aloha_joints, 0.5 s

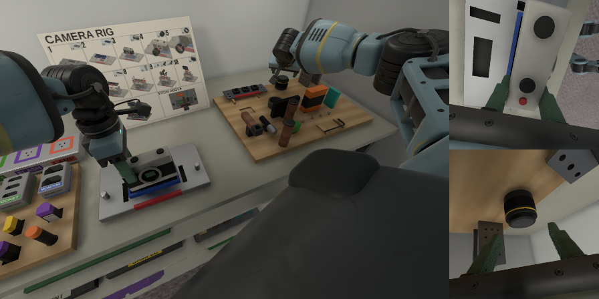R joints 128 68 -112 64 55 -59 75, 589 -734 97, 32 -63 -71, 89 45 0, 74. L joints 137 -8 -121 60 -50 77 -53, 536 -61 91, -15 -1 -99, -93 33 14, 42. Torso joints 364. Base. Head -42 48. Camera 189 -52 463, 50 -44 -74, -66 -75 0
[2.393, -0.144, -2.104, 1.039, -0.866, 1.339, -0.929, 0.38, 2.238, 1.179, -1.962, 1.124, 0.967, -1.035, 1.317, 0.67, 0.364, 0.000, 0.000, 0.000, -0.726, 0.840]

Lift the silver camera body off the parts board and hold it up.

[2.377, -0.140, -2.110, 1.029, -0.874, 1.336, -0.941, 0.29, 2.237, 1.179, -1.961, 1.123, 0.968, -1.033, 1.317, 0.67, 0.364, 0.000, 0.000, 0.000, -0.723, 0.840]
